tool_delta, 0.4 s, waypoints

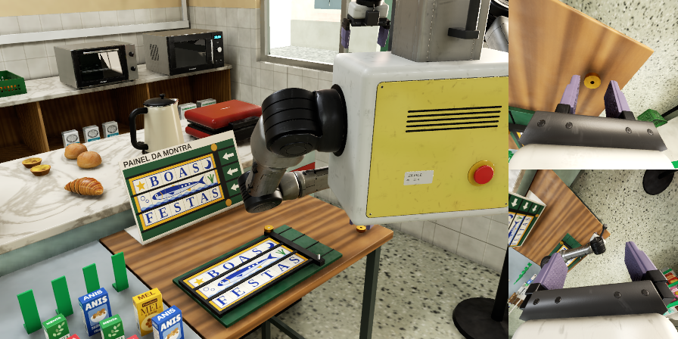R 302 153 1274, -2 98 20, 99 0 12, 94. L 309 661 1156, 0 100 0, 80 0 -60, 42. Base. Camera 697, -1 39 92, 100 2 0

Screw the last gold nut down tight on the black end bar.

R500500500 L502498517 B500500500
